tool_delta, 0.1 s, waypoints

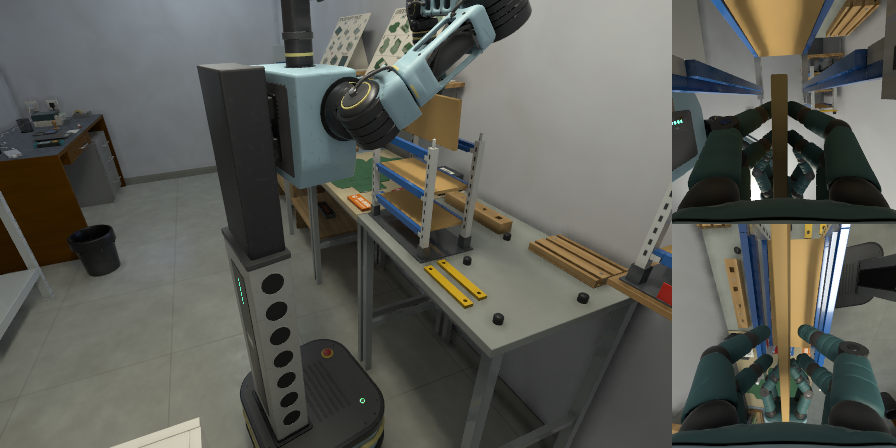R 238 157 1009, 11 99 4, -93 12 -36, 27, tips 18 -22 131, 19 22 131, -19 22 131, -19 -21 130. L 210 222 1092, 35 33 -87, 93 -7 35, 3, tips 19 8 130, 19 -11 130, -19 -10 130, -19 9 130. Base. Camera 1350, -2 47 88, 100 3 0

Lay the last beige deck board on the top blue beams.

R517496465500500500501t500500500i500500500m500500499r500499500 L499500500500499500497t500469478i500544461m500543461r500459463 B500501500
